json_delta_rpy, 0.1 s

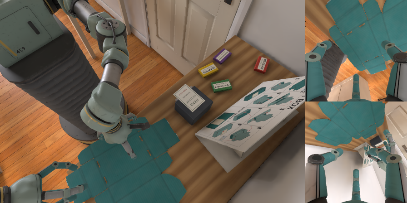R 676 -128 245, 26 66 -70, -34 75 57, 74, tips 0 -45 147, 39 22 147, -39 22 147. L 631 54 165, 0 0 -100, 99 -17 0, 133, tips 0 75 146, 64 -37 147, -64 -37 147. Base. Camera 854 57 804, -37 23 -90, 65 76 -7

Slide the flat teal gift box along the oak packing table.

{"right": {"position": {"x": -0.5, "y": 0.1, "z": -5.5}}, "left": {"position": {"x": 0.0, "y": 0.2, "z": -5.9}}}
